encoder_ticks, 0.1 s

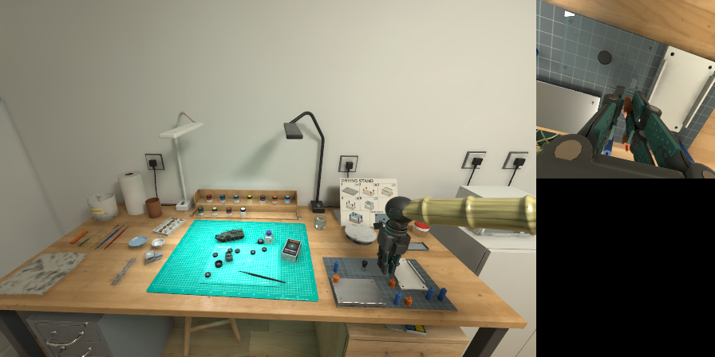R joints 147 64 17 108 -74 -67 37, 640 -527 69, -1 -1 -100, -19 -98 1, 13. Torso joints 520. Base. Camera 142 -16 646, 91 -15 -38, -16 -99 0
3718,2780,2240,3276,1203,1285,2469,13,520,0,0,2048

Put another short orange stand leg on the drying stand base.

3702,2757,2256,3317,1201,1306,2525,0,521,0,0,2048
